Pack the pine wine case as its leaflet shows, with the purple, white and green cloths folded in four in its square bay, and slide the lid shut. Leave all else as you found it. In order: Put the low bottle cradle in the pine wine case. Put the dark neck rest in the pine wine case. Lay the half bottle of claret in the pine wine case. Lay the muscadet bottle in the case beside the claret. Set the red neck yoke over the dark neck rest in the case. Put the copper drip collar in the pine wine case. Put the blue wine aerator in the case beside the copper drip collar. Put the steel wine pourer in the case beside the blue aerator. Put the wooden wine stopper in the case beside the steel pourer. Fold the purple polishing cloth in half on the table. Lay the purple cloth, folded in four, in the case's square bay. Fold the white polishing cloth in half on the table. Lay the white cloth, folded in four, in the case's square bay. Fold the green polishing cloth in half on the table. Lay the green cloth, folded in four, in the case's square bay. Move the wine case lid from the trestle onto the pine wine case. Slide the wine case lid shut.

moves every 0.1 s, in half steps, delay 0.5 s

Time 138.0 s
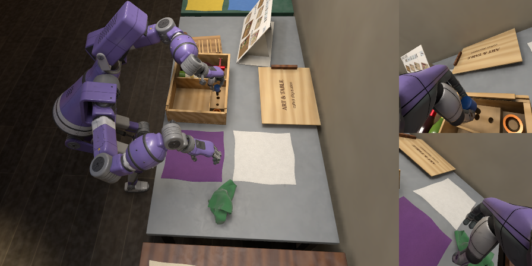C556 R490755390500600500599500510059t515509624i521584625m504584625r488585622e401740372 L506764488506600503414507449013t515474624i515437625m507455563r490457555e449722542

L500504500e501498497
hold
hold
L498502501
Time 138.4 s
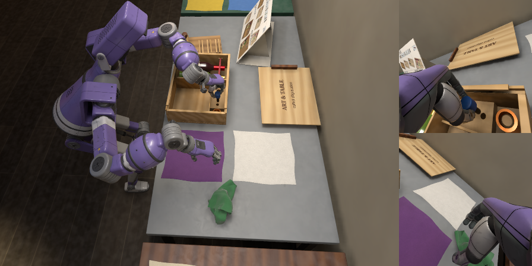C556 R490755390500600500599500510059t515509624i521584625m504584625r488585622e401740372 L506774487506600503414507449013t515474624i515437625m507455563r490457555e451727542

L498506501498500501500
L499512503
L501514502497500502500
L500512500t502482495i503516495
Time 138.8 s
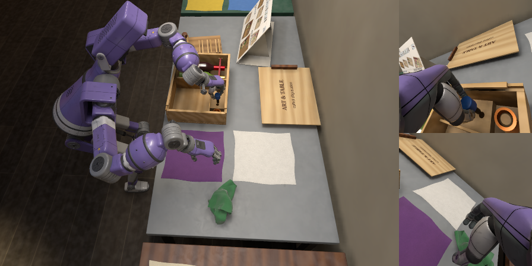C556 R490755390500600500599500510059t515509624i521584625m504584625r488585622e401740372 L506774487506600503414507449013t515474624i515437625m507455563r490457555e451727542

L498508501498500501500
L498508501
L500506500
L500508500
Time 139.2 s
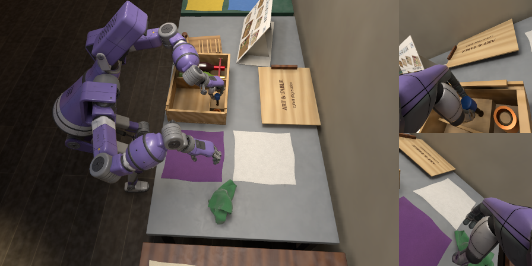C556 R490755390500600500599500510059t515509624i521584625m504584625r488585622e401740372 L506776488505600502414505449013t515474624i515437625m507455563r490457555e451729543

L500512500
L501516502
L500518500
L500516500
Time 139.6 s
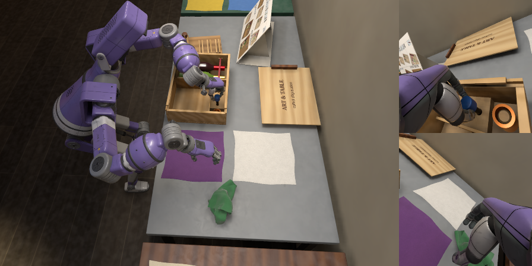C556 R490755390500600500599500510059t515509624i521584625m504584625r488585622e401740372 L506778488505600501414505449013t515473624i516437625m507455563r490457555e451730544

L500514500
L500510500
L500506500
L500504500
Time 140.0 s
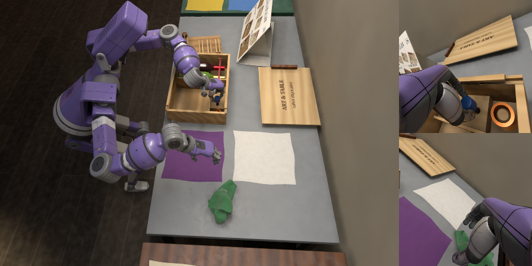C556 R490755390500600500599500510059t515509624i521584625m504584625r488585622e401740372 L506781488505600501414505449013t515473624i516437625m507455563r490457555e451731544

hold
hold
hold
L499500498t501491498i501508498
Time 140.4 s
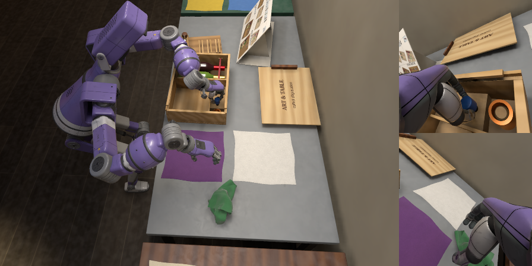C556 R490755390500600500599500510059t515509624i521584625m504584625r488585622e401740372 L506784488505600501414505449013t515473624i516437625m507455563r490457555e452733544

L496502498t500499500i500501500
Lt500501500i500499500
Lt500502500i500499500
L500500500t500502500i500499500
Lt500503500i500498500
Lt500503500i500497500
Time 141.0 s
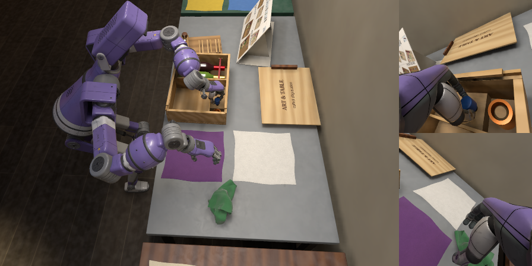C556 R490755390500600500599500510059t515509624i521584625m504584625r488585622e401740372 L506784488505600501414505449013t515474624i516436626m507455563r490457555e452733544

Lt500502500i500496500m500501503r500501502
Lt500499500m500501507r500501505
Lm499501508r500501506
Li499499499m499501507r500501505
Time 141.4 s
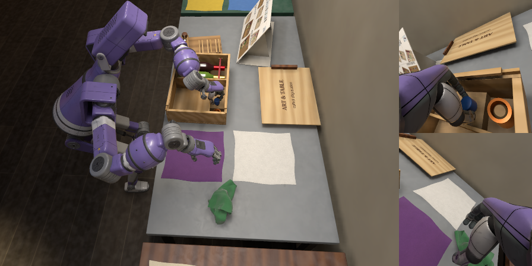C556 R490755390500600500599500510059t515509624i521584625m504584625r488585622e401740372 L506784488505600501414505449017t515476624i516434626m507455563r490457555e452733544

Lm500500505r500501505
Lm500500502r500502504
Lm500499502r500501503
L500498500r500501502
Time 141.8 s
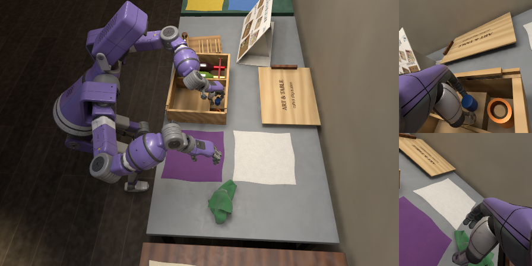C556 R490755390500600500599500510059t515509624i521584625m504584625r488585622e401740372 L506784488505600501414505449020t515478624i516430626m507456567r490458559e452733544

L500486500
L500472500
L497458502
Re501500502 L493444504t500501500e493464504
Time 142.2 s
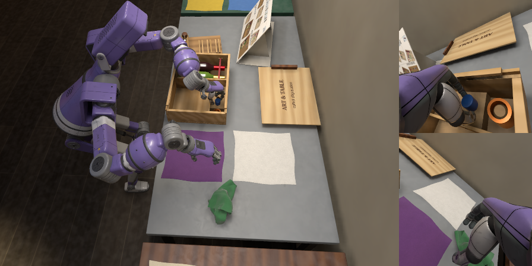C556 R490755390500600500599500510059t515509624i521584625m504584625r488585622e401740372 L506784488505600501414505449019t515477624i515429625m506457573r490459565e452733544

L488430511e493456507
L481422518i500499500e490458521
L473432539498502501500e489464545
L472450562497504499500t500501500e485470575
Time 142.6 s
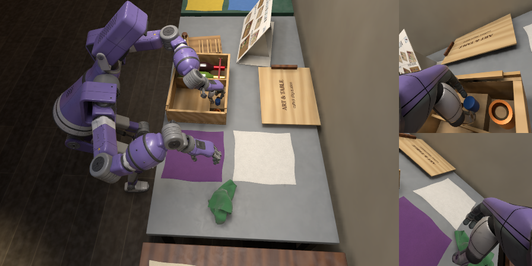C556 R490755390500600500599500510059t515509624i521584625m504584625r488585622e401740372 L506780488505600501414505449019t515477624i515429625m506456574r490460566e451730544

L471474579497506499500
L470490585497506499500
L473498585497506499500
L474500587497506499500
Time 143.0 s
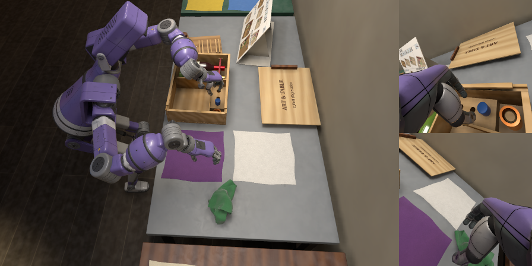C556 R490756390500600500599500510059t515509624i521584625m504584625r488585622e401740372 L502765491505600501414505449020t515477624i515429625m506456574r490460566e449721550

L473498585497506499500e459504590
L471498587497506499500t500501500
L471498589497506499500
L472498588499506498500
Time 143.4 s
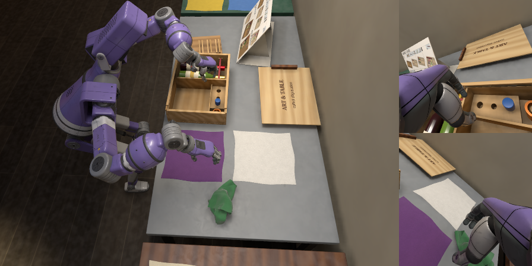C556 R490756390500600500599500510059t515509624i521584625m504584625r488585622e401740372 L496760508506600498412505453021t515478624i515428625m506456574r490460566e444721571

L474500587499506498500
L473500585497506499500i500499500e429516571
L471498587497506499500e422512566
L472498588497506499500t500501500
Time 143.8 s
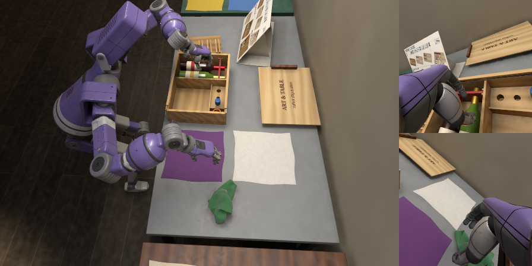C556 R490756390500600500599500510059t515509624i521584625m504584625r488585622e401740372 L490759527508600495410505457022t515478624i515428625m506456574r490460566e434723591

L474498587497508499500
L472500588497508499500
L471498587497506499500
L471498587497506499500
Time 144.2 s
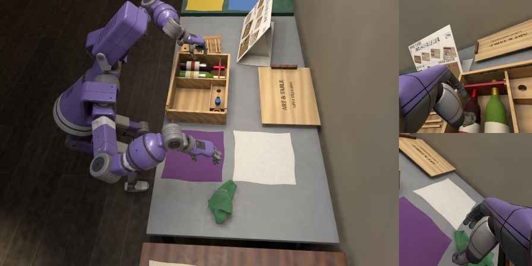C556 R490756390500600500599500510059t515509624i521584625m504584625r488585622e401740372 L484759546509599493408505461022t515479624i515428625m506456574r490460566e418727607

L473498585497506499500
L473498585497506499500t500501500i500499500
L472498588498506497500
L472500588498506497500
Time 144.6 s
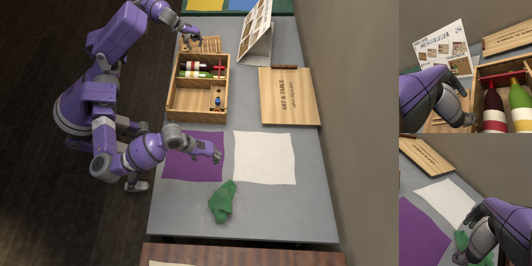C556 R490756390500600500599500510059t515509624i521584625m504584625r488585622e401740372 L478759565509599490406506466023t515479624i515427625m506456574r490460566e399733618

L472502588497506499500
L473508585497506499500
L474530573
L475552560499502498500e447518497
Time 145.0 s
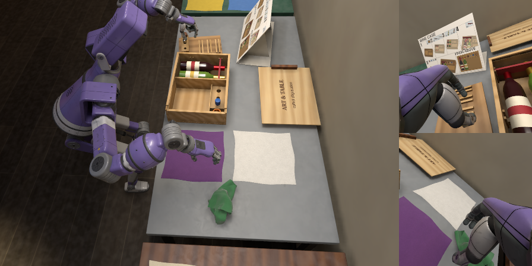C556 R490756390500600500599500510059t515509624i521584625m504584625r488585622e401740372 L471758584510599488405506471024t515480624i515427625m506456574r490460566e381737622

L482560538e462516497
L488558522500502500500e472510497
L493546512e482504498
L494532509e486504500
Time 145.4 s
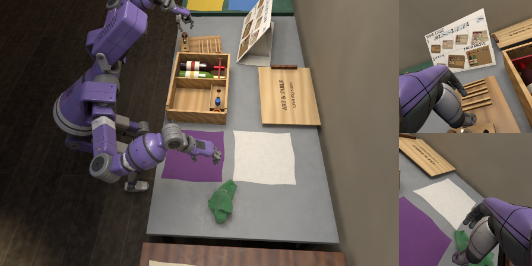C556 R490755390500600500599500510059t515509624i521584625m504584625r488585622e401740372 L465761605511598485403507475024t515480624i515426625m506456574r490460566e367740623

L496516505e496502501
L498506501e497502499
hold
hold
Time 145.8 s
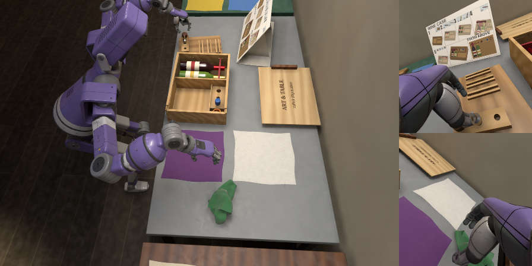C556 R490755390500600500599500510059t515509624i521584625m504584625r488585622e401740372 L462772611511598485403507476024t515480624i515426625m506456574r490460566e360743622

L500506500
L502516499t500499500
L502528499t500495500i500504500m500500499r500500499
L500534500t500499500i500501500m500501500r500499500
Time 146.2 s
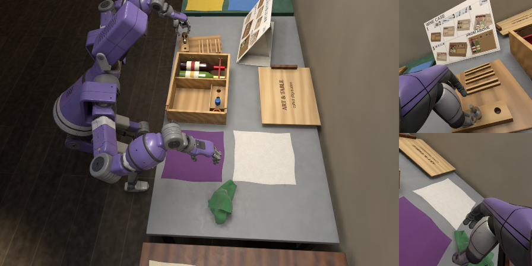C556 R490756390500600500599500510059t515509624i521584625m504584625r488585622e401740372 L461775611511598485403507476024t515480624i515426625m506456574r490460566e359743622

L500538500t500495500i500504500r500500499
L502538499t500501500i500499500m500500501r500500501
L502530499
L500520500i500499500
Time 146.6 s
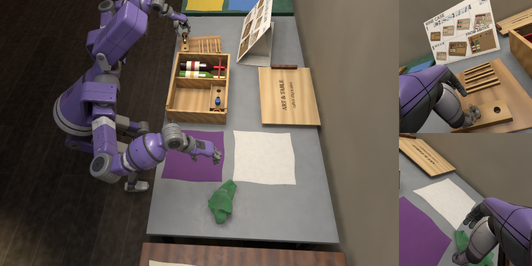C556 R490755390500600500599500510059t515509624i521584625m504584625r488585622e401740372 L461778611511598485403507476024t515480624i515426625m506456574r490460566e359743621

L500510500
hold
hold
Lt500497500i500502500
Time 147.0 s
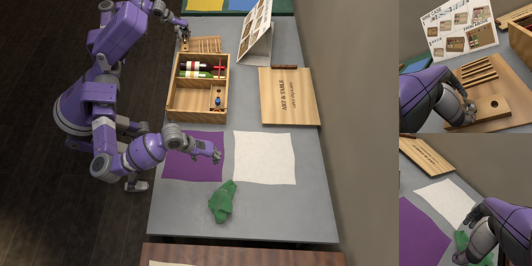C556 R490755390500600500599500510059t515509624i521584625m504584625r488585622e401740372 L462786611511598485403507476019t515477624i515428625m506457574r490460566e358743621

Lt500495500i500504500
hold
Lt500496500i500504500
Lt500496500i500504500
Lt500496500i500504500
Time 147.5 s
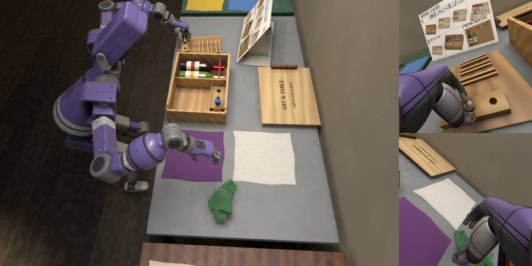C556 R490755390500600500599500510059t515509624i521584625m504584625r488585622e401740372 L462788611511598485403507476020t515477624i515428625m506456574r490460566e358743621

Lt500496500i500504500
Lt500496500i500504500
Lt500497499i500503499r500500499
Lt501492498i501508498m500500497r500500497
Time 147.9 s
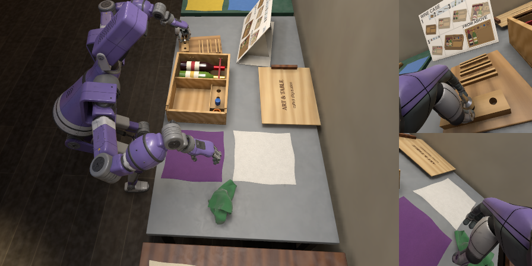C556 R490755390500600500599500510059t515509624i521584625m504584625r488585622e401740372 L462788611511598485403507476013t515472624i516432625m506456574r490460566e358743621

Lt501487496i502513496
Lt501487496m500500497r500500497
Lt501486496i502514496m500500497r500500497
Lm500500497r500500497
Lm500500497r500500497
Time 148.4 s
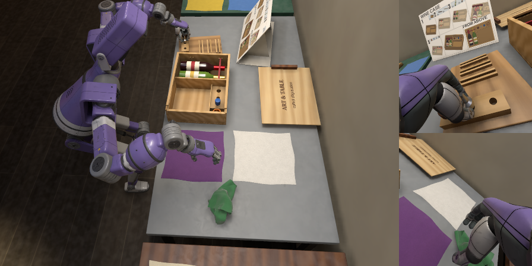C556 R490755390500600500599500510059t515509624i521584625m504584625r488585622e401740372 L462788611511598485403507476010t515470625i515435625m506456574r490460566e358743621

Lm500500497r500500497
hold
L500498500m500500497r500499497
L500490500
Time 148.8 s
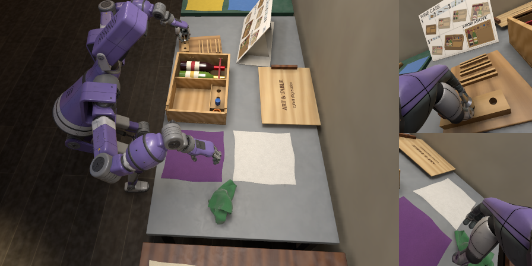C556 R490755390500600500599500510059t515509624i521584625m504584625r488585622e401740372 L462788611511598485403507476008t515469624i516436625m506456570r490460562e358743621

L500476500m500500497
L500462500i501513496r500499499
L500450500
L503434501m500499499r500499499
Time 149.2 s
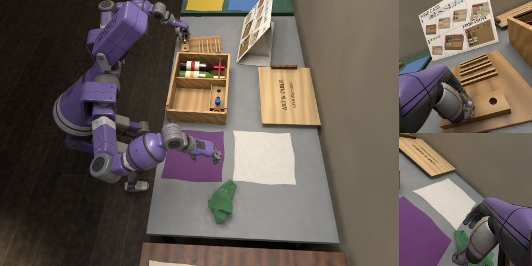C556 R490755390500600500599500510059t515509624i521584625m504584625r488585622e401740372 L462788611511598485403507476009t515469624i516436625m506456567r490460559e358743621

L507424500
L511422498
L513426491500498500500
L518436473
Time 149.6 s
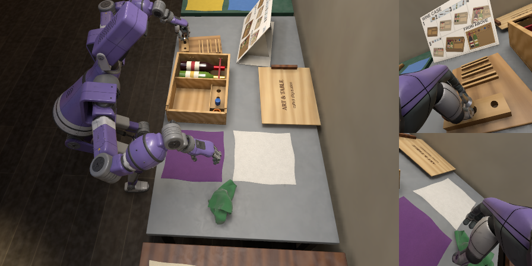C556 R490755390500600500599500510059t515509624i521584625m504584625r488585622e401740372 L462780611511598485403507476009t515469624i515436625m507456564r490458556e359743621

L524452453500496500500
L527474439500494500500
L529490428500494500500
L528500423500494500500
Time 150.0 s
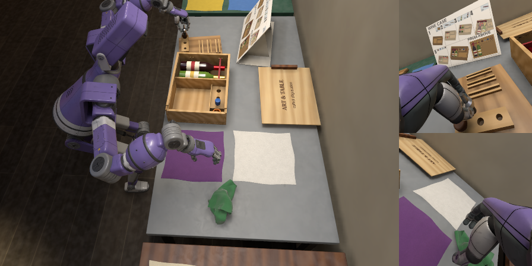C556 R490755390500600500599500510059t515509624i521584625m504584625r488585622e401740372 L464763610511598485403507476009t515469624i515436625m507455563r490458556e364741622

L528500426500492500500e554484495
Re497494499 L529500425500492500500e558480493
L529500425500494500500e563482490
L529502425500494500500e567480485
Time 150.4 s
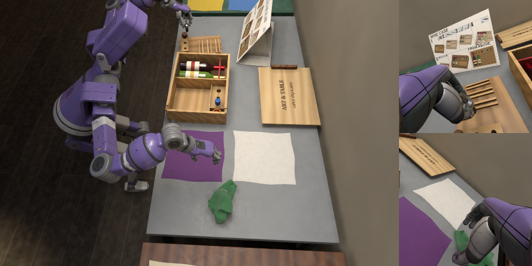C556 R490755390500600500599500510059t515509624i521584625m504584625r488585622e401740372 L468756600511598485404507473009t515469624i515436625m507455563r490458556e375739623

L529500425500494500500e570484482
L527500425500494500500e571482477
L525502426500494500500
L528500423499494498500
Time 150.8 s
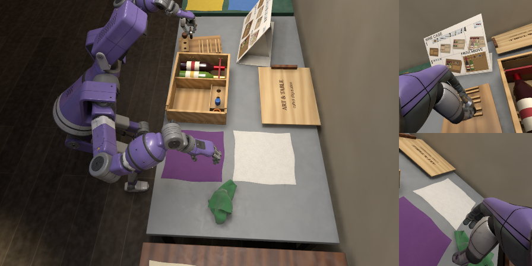C556 R490755390500600500599500510059t515509624i521584625m504584625r488585622e400739372 L475756583512598486406507467009t515469624i515436625m507455563r490458556e388735621

L529500425500494500500
L529500428500494500500
L528500426500494500500e568478450
L528500423500492500500e566476447
